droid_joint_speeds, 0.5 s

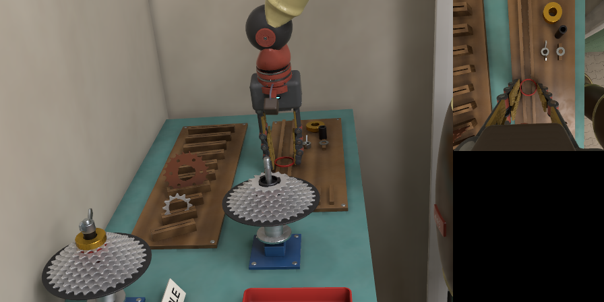R joints 25 -11 87 68 -17 34 84, 444 -242 27, -2 -17 -98, -100 9 1, 40. Torso joints 257. Base. Camera 446 867 577, 9 -90 -43, -99 -4 -12

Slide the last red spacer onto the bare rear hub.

[0.00, -0.11, -0.08, 0.12, 0.08, 0.05, -0.25, 0.74, 0.000, 0.000, 0.000, 0.000]
